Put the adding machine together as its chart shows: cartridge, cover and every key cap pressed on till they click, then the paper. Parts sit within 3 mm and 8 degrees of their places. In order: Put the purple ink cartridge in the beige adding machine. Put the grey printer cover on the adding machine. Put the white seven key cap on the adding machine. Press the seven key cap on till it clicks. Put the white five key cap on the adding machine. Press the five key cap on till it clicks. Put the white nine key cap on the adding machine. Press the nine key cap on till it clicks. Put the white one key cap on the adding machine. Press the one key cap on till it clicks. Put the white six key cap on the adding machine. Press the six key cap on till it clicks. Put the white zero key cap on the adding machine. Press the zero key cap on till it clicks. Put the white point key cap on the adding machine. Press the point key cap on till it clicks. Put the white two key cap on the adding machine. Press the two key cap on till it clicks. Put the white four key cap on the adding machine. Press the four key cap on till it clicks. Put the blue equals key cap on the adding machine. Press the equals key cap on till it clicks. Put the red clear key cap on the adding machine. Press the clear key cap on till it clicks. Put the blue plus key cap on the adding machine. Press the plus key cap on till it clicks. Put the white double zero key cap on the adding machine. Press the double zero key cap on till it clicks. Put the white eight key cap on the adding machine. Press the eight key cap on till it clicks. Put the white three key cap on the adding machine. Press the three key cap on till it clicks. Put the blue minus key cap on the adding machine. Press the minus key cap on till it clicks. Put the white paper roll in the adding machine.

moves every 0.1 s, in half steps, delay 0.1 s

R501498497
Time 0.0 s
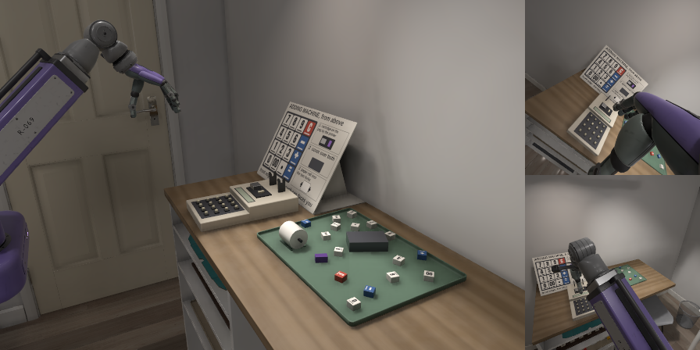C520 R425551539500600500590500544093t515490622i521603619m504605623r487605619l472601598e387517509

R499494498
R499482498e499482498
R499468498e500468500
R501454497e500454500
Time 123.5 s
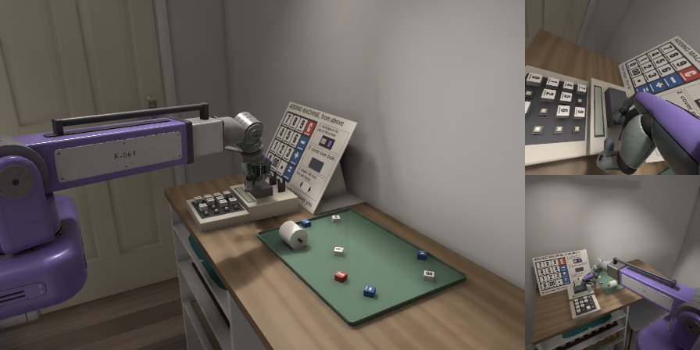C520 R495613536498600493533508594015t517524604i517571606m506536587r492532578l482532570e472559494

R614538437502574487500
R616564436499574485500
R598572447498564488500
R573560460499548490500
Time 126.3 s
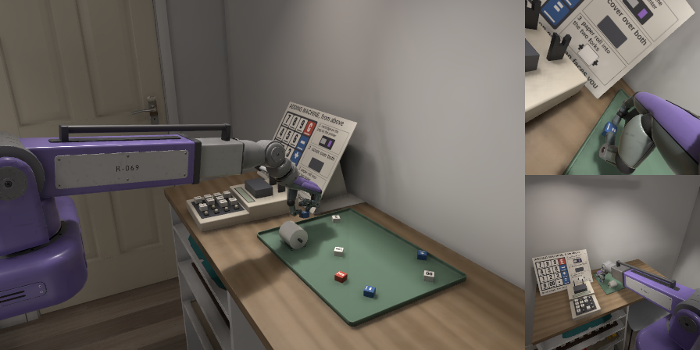C520 R522622520505600494582500558000t518533604i519562605m507532576r492529569l483530560e478566488

R383474516507432508500m500500497r500500496
R374492516505426509500
R372496517506426511500m500501498r499500497l500501499
R374498516506426511500
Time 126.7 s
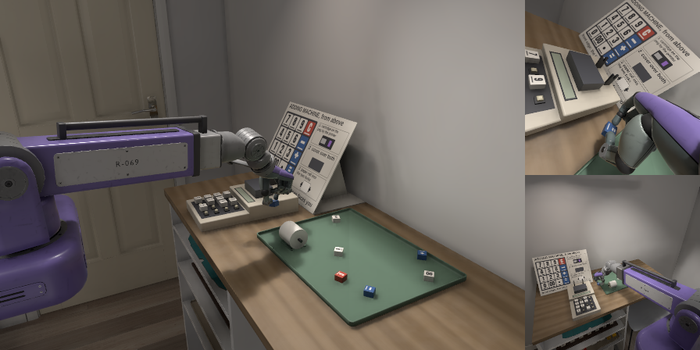C520 R498617523502600498546500589000t519533604i519562605m507532572r492529566l483530558e467563482

R372498517505424513500
R375498518502426512500
R379500517500428513500
R389500515500434513500
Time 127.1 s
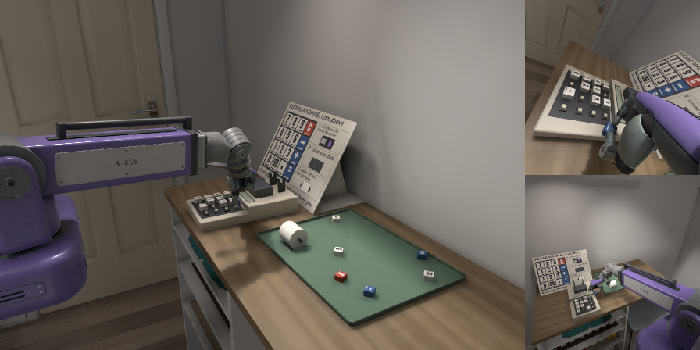C520 R472617527496600499495501600000t519533604i519562605m507533571r492528564l483531557e459563485

R409502513500446511500
R441510508498466507500
R475520502499484504500
R493516498
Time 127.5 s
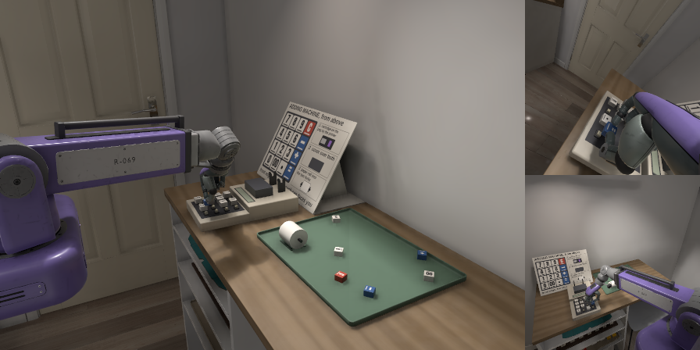C520 R456618530492600496464501593000t519533604i519562605m507533571r492528564l483531557e456565489

R499506498
hold
hold
hold
R501504497499498504500
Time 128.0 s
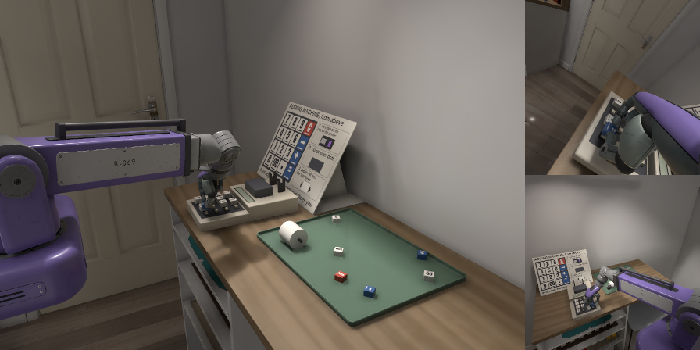C520 R456620530491600496462500593000t519533604i519562605m507533571r492528564l483531557e456566490

R501512497499496509500
R501514497
R499512498
R499508498
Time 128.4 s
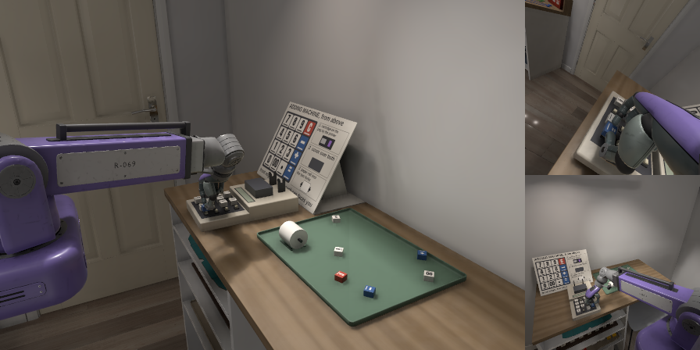C520 R456622530487599495461499592000t519533604i519562605m507533571r492528564l483531557e458569490

R499506498
R501504497
R501506497
hold
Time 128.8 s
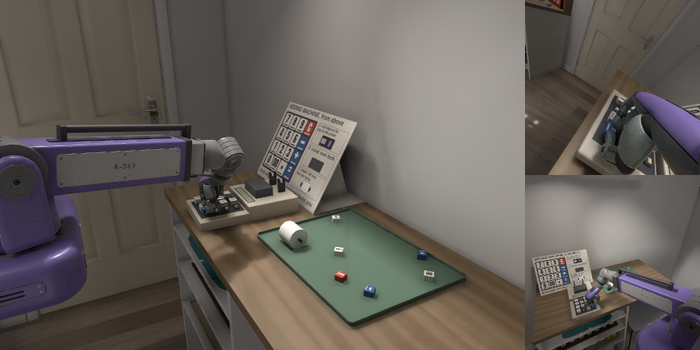C520 R456624530487599496461499592000t519533604i519562605m507533571r492528564l483531557e458570490

R499500498
hold
hold
R499498498t499501499i500497499m500500499r500500499
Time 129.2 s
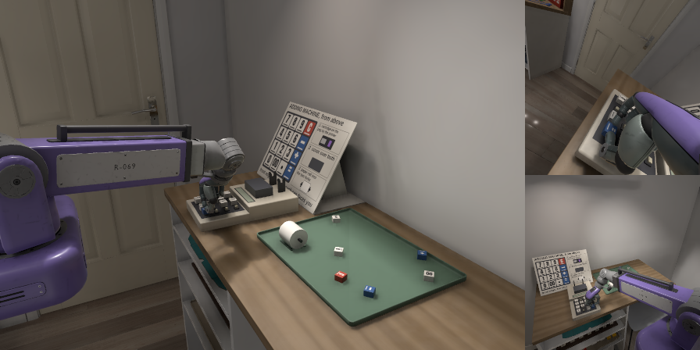C520 R456624529487599496461499592000t519533604i519562605m507533571r492528564l483531557e458570490

Rt501500500i500500501m500501500r500500499
R499496498t500499500i500501500m500500501r499500500
R499494498m500500501r499500500
R499492498t500498500i500502500r500500499
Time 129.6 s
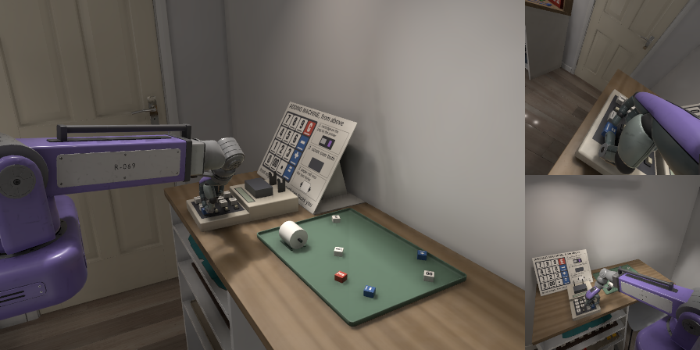C520 R455624530487599496461499592001t519532604i519562605m507533571r491528565l483531557e458570490

R501490496t499496500i499504500m500500505r500500503l500500502
R505488490492500496500t499494500i499507500m500502508l500500508
R507488483485498493500t499493501i499507500m500502509r500502509l500499508
R508492480480496492500t499496500m500501503l500500506
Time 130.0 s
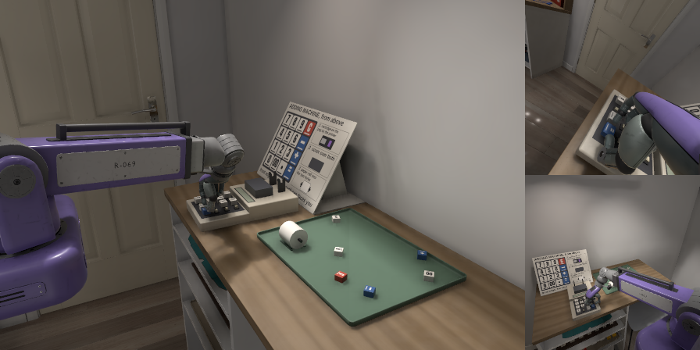C520 R456622528490599490461505592011t518526604i518569605m507534579r492529570l482530562e458567491

R506500481481498494500m500501503r500501505
R504516486488498496500m500502506r500501503l500501502
R502530493r500501504l500502506
R501524497m499501505
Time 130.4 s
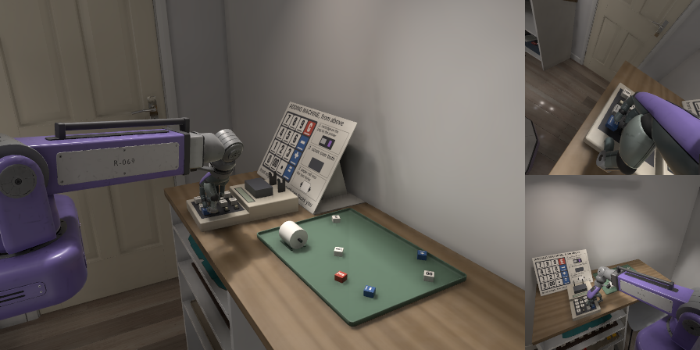C520 R457624525493598482459514590013t517524604i518569603m507536585r492531576l482531567e458567493

Ri499502503
R502514493497500499500i499504505
Ri498505506
Ri498506507
R502504493
R502486493i498507508
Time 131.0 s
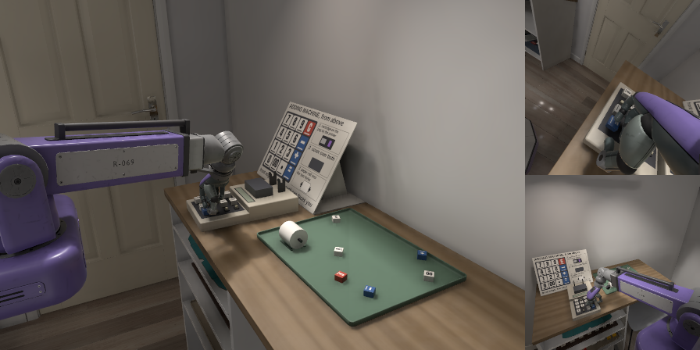C520 R457624526493598482459514590013t517524604i518568602m506536587r492531578l482532570e458567493

R504472492i498507507
R504468494499502498500
R519474481501508497500i500499498
R542486458504518499500i501496496
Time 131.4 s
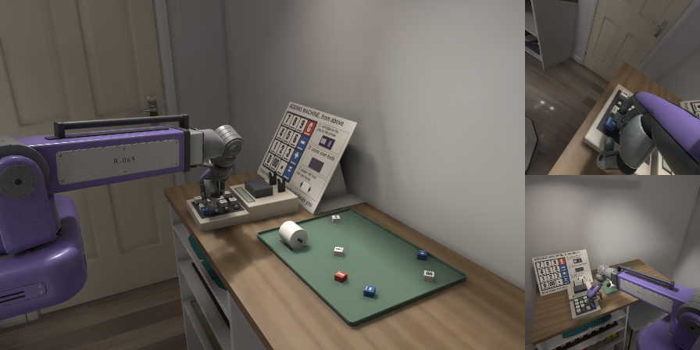C520 R458619524494598482461515591016t517524604i516575610m506536587r492531578l482532570e458563491

R567496436505526496500
R585498422504534494500
R593498415506538494500
R599498413506540494500
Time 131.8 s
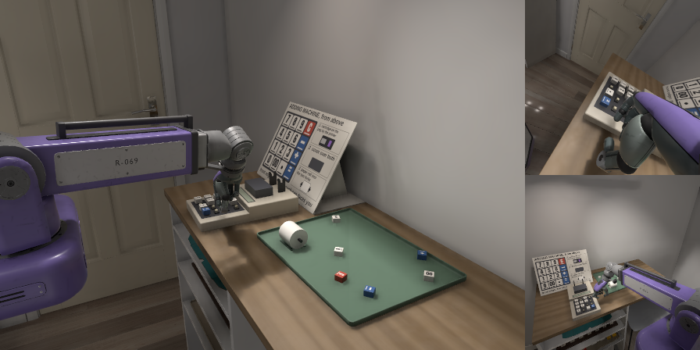C520 R473618511493599486480512597015t517524604i517572606m506536587r492531578l482532570e466562475

R599500413504538492500
R598500411503540490500
R594500410503540490500
R594498410503540490500
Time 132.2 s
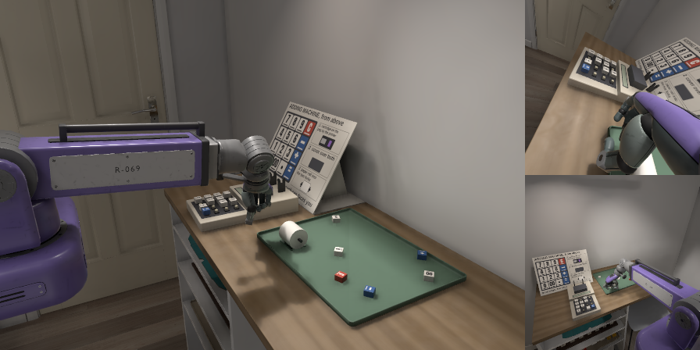C520 R493618494494600492509508599015t517524604i517572606m506536587r492531578l482532570e475563457

R594500412502540489500
R596500411500540489500
R596500411500540489500
R596500411500540489500
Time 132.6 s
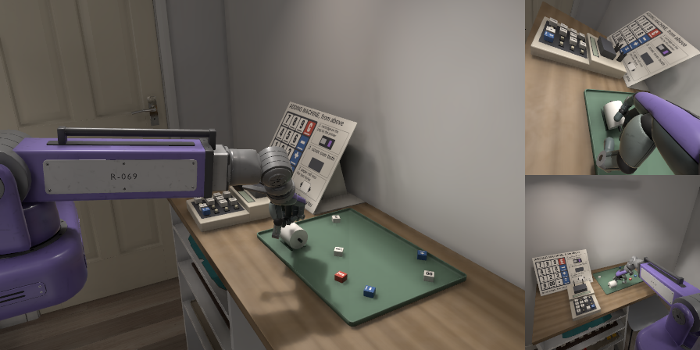C520 R513618476499600496537505593015t517524604i517572606m506536587r492531578l482532570e484564443

R595514414499540490500
R595538414499538490500
R584552424499534490500
R563552444497526491500
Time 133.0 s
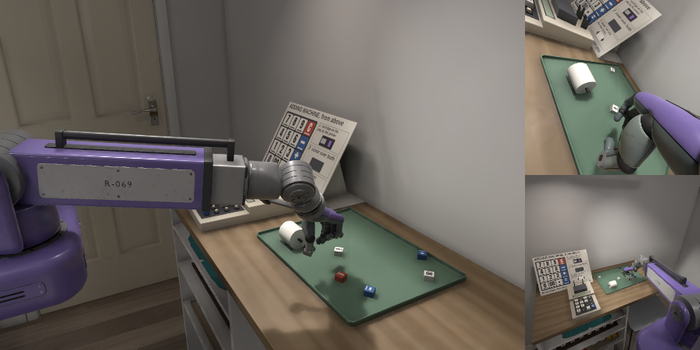C520 R533623458503600496561501579015t517524604i517572606m506536587r492531578l482532570e493570432

R535540467498516494500
R514520487
hold
R500498500
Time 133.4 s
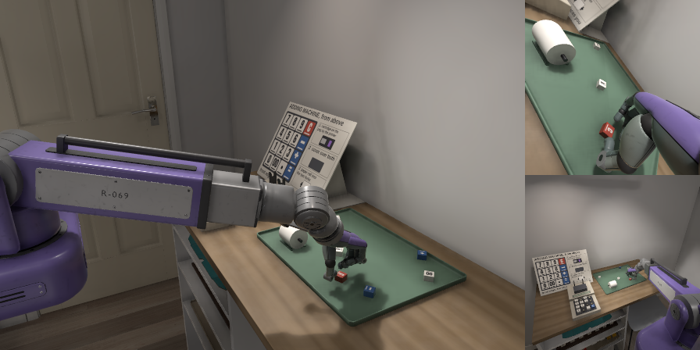C520 R540630452506600495568500573015t517524604i517572606m506536587r492531578l482532570e496574430

hold
R500500500i500498500
R500510500t500504500i500494499
R503518501
